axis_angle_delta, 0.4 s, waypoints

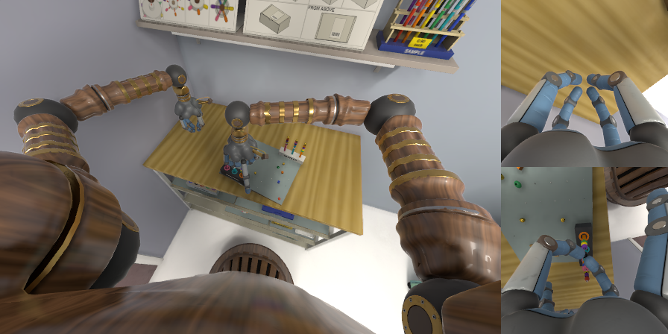R 503 134 988, -1 0 -100, -40 92 0, 6, tips 0 -13 163, 131 0 169, 0 13 163, -132 0 169. L 715 444 961, 0 0 -100, -32 -95 0, 19, tips 0 20 179, 20 0 179, 0 -19 179, -19 0 179. Base. Camera 107 17 1619, 53 10 -84, 19 -98 0

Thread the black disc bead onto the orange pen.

right position: 0.1 0.1 -1.9; rotation: 0.63 -0.78 0.04 0.1; gripper: 0.3; thumb: 0.0 0.1 -0.1; index: 0.0 0.0 0.0; middle: 0.0 -0.1 0.0; ring: 0.0 0.0 0.0
left position: 0.0 0.0 0.0; gripper: 1.9; index: 0.0 0.0 0.0; middle: 0.0 0.0 0.0; ring: 0.0 0.0 0.0
base: 0.0 0.0 0.0
